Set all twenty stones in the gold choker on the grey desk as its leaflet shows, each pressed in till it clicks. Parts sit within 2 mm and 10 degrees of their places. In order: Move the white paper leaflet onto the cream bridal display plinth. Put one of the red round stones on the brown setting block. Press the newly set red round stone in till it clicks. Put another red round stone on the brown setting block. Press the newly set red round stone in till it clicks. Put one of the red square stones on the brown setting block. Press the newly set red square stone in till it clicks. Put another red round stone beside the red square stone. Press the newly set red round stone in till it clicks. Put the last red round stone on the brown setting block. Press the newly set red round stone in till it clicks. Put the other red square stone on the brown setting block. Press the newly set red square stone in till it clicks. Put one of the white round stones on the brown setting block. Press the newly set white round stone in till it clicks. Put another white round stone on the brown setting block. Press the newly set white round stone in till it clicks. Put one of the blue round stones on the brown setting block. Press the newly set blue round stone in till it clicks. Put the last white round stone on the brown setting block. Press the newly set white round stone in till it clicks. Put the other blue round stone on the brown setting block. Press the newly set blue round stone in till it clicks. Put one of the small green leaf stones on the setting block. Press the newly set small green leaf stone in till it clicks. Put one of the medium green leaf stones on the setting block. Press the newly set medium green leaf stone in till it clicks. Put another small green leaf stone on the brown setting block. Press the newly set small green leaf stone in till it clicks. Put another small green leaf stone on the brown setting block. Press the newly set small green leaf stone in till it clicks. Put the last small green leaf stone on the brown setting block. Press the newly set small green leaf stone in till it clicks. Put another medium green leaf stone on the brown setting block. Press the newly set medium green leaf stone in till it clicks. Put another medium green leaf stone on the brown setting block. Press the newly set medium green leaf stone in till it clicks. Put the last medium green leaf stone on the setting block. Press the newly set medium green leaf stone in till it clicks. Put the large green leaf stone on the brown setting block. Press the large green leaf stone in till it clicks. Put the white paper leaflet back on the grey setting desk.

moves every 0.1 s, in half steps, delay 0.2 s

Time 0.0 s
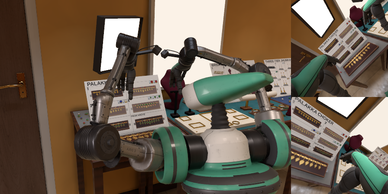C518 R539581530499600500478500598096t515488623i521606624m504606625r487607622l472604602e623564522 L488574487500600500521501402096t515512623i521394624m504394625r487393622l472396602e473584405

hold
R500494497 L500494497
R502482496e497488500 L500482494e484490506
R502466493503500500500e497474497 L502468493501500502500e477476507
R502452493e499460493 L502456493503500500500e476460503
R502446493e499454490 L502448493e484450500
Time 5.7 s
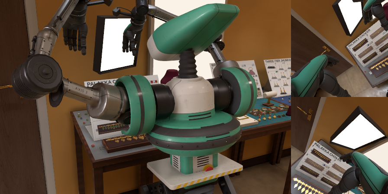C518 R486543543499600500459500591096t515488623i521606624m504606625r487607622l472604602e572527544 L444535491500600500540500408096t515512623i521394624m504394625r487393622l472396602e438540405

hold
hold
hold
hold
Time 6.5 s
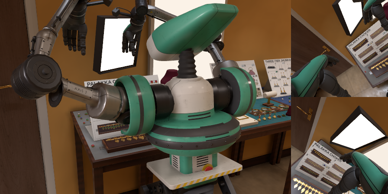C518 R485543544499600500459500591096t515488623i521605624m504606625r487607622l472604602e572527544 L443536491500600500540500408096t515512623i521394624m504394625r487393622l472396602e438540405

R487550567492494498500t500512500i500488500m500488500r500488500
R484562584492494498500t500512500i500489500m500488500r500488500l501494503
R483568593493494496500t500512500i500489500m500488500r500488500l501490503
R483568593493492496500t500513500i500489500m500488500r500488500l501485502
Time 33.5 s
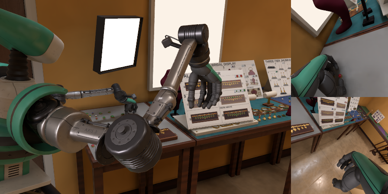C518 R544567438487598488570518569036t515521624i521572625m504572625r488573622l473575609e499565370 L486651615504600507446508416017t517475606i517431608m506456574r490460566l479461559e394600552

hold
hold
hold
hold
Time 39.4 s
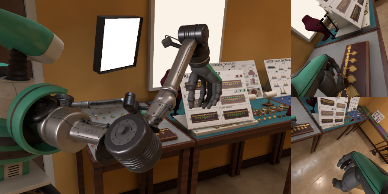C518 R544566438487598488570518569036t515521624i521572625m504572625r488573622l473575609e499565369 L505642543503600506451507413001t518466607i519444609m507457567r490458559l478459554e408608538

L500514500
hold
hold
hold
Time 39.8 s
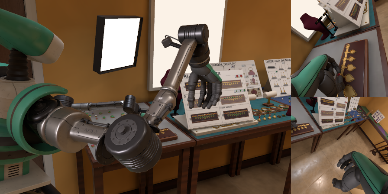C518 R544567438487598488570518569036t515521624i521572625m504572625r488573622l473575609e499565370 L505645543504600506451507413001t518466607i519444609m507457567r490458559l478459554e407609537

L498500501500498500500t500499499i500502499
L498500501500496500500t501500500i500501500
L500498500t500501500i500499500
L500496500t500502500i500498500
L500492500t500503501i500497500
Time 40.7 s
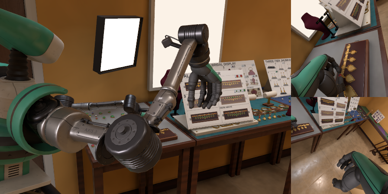C518 R544567438487598488570518569036t515521624i521572625m504572625r488573622l473575609e499565370 L505644543504600506453507412006t518470608i519441609m507457567r490458559l478459554e408608537

Lt500498500m500500504r500500502l501501503
Lr500500502
Lm500500502l500500501
Lt500497500i500503500r500501503l500500501
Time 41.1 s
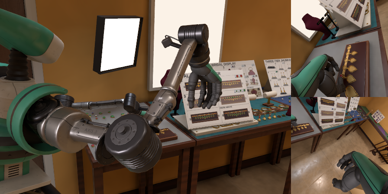C518 R544567438487598488570518569036t515521624i521572625m504572625r488573622l473575609e499565370 L505642543504600506453507412008t517469607i518437608m507457573r490458564l479461558e408608537

L499498498500502500500t500495500i501505500
L499500498i501505500
L498502501500502500500i501505500
Li500505500
Lt500499500i500505500
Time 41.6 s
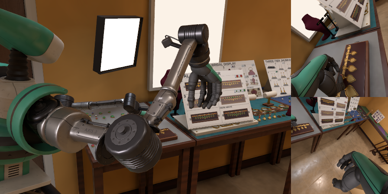C518 R544567438487598488570518569036t515521624i521572625m504572625r488573622l473575609e499565369 L505642543504600506452507413002t517465607i518441608m507457574r490459566l478461559e408608537

L498502501t500498500i500505500
L498508501t500497500
L500514500t500497500
L500518500t500496500
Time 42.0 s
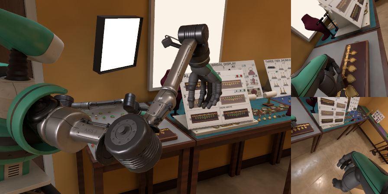C518 R544567438487598488570518569036t515521624i521572625m504572625r488573622l473575609e499565369 L505643543504600506451507413000t517463607i519447608m507457574r490459566l478461559e408608537

L497522500500500500500
L497526500t500497501i500501500
L497530502
Lt501499499i501503499
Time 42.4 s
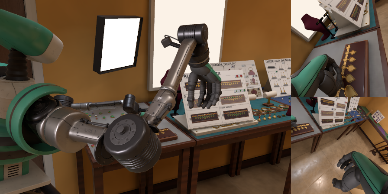C518 R544566438488598488570517569036t515521624i521572625m504572625r488573622l473575609e499565369 L505644543505600506451508413000t517460605i519448607m507457574r490459566l478461559e407609537

L498526504t502493496i502509495m500500497r500500497l501500498
L500514503t503486492i503515491
L500500503t503485492i503515491m500500497r500500497l501500497
L500498503m500500497r500500497
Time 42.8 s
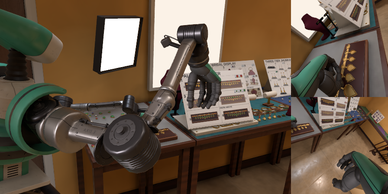C518 R544566437488598488570517569036t515521624i521572625m504572625r488573622l473575609e499565369 L505644543505600506451508413000t517459603i519449605m507457572r490459565l479461558e407609537

L498498501m500500497r500500497l501500498
Lt503484491i503515490m500500497r500500497l501500498
L498500501m500500497r500500497l500500498
Lt503484490i503515489m500500497l500500498
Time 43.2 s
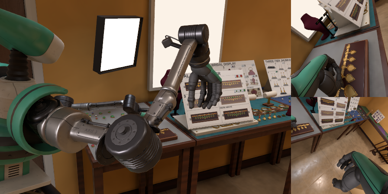C518 R544567438487598488570518569036t515521624i521572625m504572625r488573622l473575609e499565370 L505644543504600506451507413000t517459605i519449607m507457569r490460561l479461556e407609537

Lt503483489i503516488m500500497r500499497l500500498
L500496500t503486491i503513490m500500499r500500499
L500490500t502496497i501502496m500500503r500500502l500500502
L499484508t501509501i499489500m499500506r500501504l500500503
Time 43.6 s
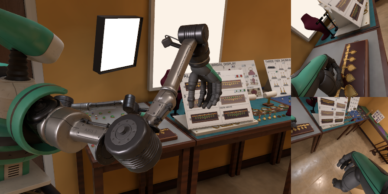C518 R544566438488598488570518569036t515521624i521572625m504572625r488573622l473575609e499565370 L505644543504600506451507413000t517459605i520449607m507456566r490459559l479461553e407609537

L493482521t501512502i498485501m499500507l500500506
L487488545500502500500t500513503m500500506e482490526
L479494574t499508502r500500502e468490537
L473500602500502500500t499503500r500500502l500500502e459492542
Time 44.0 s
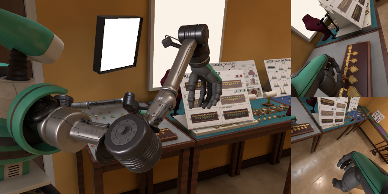C518 R544567438487598488570518569036t515521624i521572625m504572625r488573622l473575609e499565370 L504641546504600506451507413005t518467606i518438608m506457572r490460562l479461557e406608540

L469504616r500500502e455494540
L468512621500504500500r500500502e454494536
L467520620e458494530
L467524620r500500502e464492525
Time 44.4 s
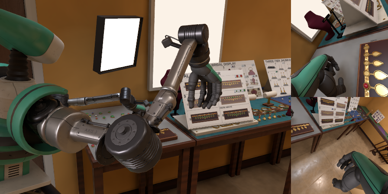C518 R544567438487598488570518569036t515521624i521572625m504572625r488573622l473575609e499565370 L499641564504600506450507414011t517472607i518434608m507457574r490460564l478461560e399606546

L466524623502502499500
L466516623500504497500
L468510621
L469506616502502499500
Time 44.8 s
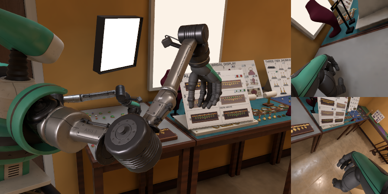C518 R544566438487598488570518569036t515521624i521572625m504572625r488573622l473575609e499565369 L491646592503600506448507415011t517472607i518434608m507457574r491460566l479461560e391604552

L471506609502502499500
L476506590502502499500
L484506561
L492504532
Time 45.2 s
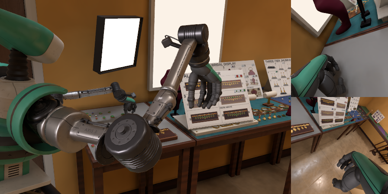C518 R544567438488598488570518569036t515521624i521572625m504572625r488573622l473575609e499565369 L483648615504600506446507416011t517472607i518434608m507457574r491460566l479461560e392600553

hold
hold
hold
L500500500
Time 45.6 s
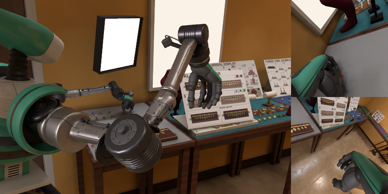C518 R544567438487598488570518569036t515521624i521572625m504572625r488573622l473575609e499565369 L481649621504600506446508416011t517472607i518434608m507457574r491460566l479461560e393599553

hold
hold
L500506500500502500500
L500514500
L500518500
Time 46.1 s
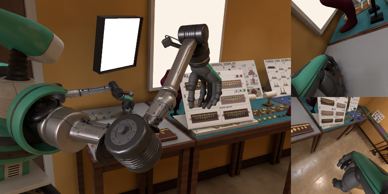C518 R544567438487598488570518569036t515521624i521572625m504572625r488573622l473575609e499565370 L481649621504600507446508416011t517472607i518434608m507457574r491460566l479461560e393599553

L500514500
L502508499
hold
hold
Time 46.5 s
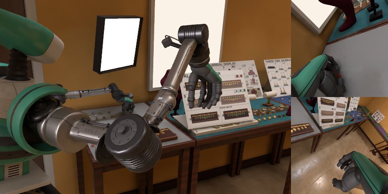C518 R544567438487598488570518569036t515521624i521572625m504572625r488573622l473575609e499565370 L481652621504600507445508417011t517472607i518434608m507457574r491460566l479461560e394600553

hold
Lt500495500i500505500
hold
Li501505500
Li501505500
Li501505500
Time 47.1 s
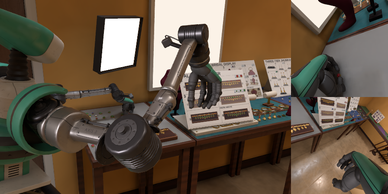C518 R544567438487598488570518569036t515521624i521572625m504572625r488573622l473575609e499565370 L482652621504600507445508417006t517468607i518438608m507457574r491460566l479461560e394600552

Lt500498500i500505500
Lt500497500i500505500
Lt501498500i500501500
Lt501499499i501503498m500500499r500499499l500500499
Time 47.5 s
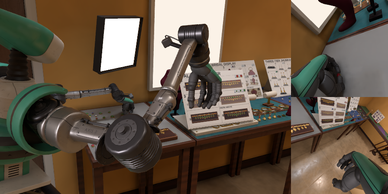C518 R544567438487598488570518569036t515521624i521572625m504572625r488573622l473575609e499565370 L482652621504600507445508417002t517466607i519443608m507457574r491460566l479461560e394600552

Lt501497497i501505496m500500497r500500497l501500497
L498494501
L500480500t500495498i501505498m500500497r500500497
L501470492m500500497r500500497l501500497
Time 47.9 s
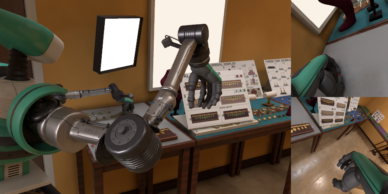C518 R544567438487598488570518569036t515521624i521572625m504572625r488573622l473575609e499565370 L482652621504600507445508417001t518466607i519444608m507457573r491460565l479461559e394600552

L502472476m500500497
L502482450t500495497m500500497r499500497e473508511
L506492419498498501500m500500497r499500497l500500498e468516507
L509498394t501495498i501506497m500500497l500500498
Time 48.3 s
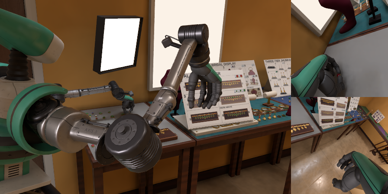C518 R544567438487598488570518569036t515521624i521572625m504572625r488573622l473575609e499565370 L482648619504600507445508417001t517466607i519444609m507457569r491460561l480461555e392600553

L511502377498498501500t501498500i500503499m500500497r500499498l500499498
L511496375498496501500t500501502i499500501m499500508r500499507l500500506
L508494415t500498502
L504496466t500497501i500500501
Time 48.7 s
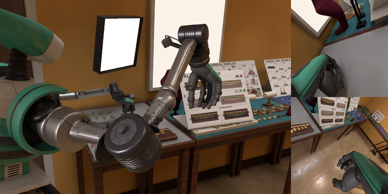C518 R544567438487598488570518569036t515521624i521572625m504572625r488573622l473575609e499565369 L485647596504600507447508416000t518462605i520450606m507457565r490460558l479460553e385606553

Lt500496500r500500502
L500500500t500499499
Lt500498498i500503498m500500499r500500499l500500499
Lt500498499m500500497r500500497l500500497
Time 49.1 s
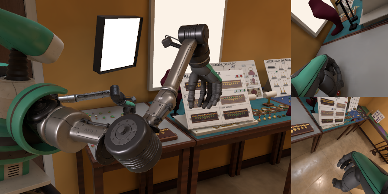C518 R544567438487598488570518569036t515521624i521572625m504572625r488573622l473575609e499565369 L486646589504600506448507415000t518460606i519448608m506457574r490460566l479461559e385606553

hold
Lm500500497r500500497l501500497
Lm500500497r500499498l500499498
Lr500499498
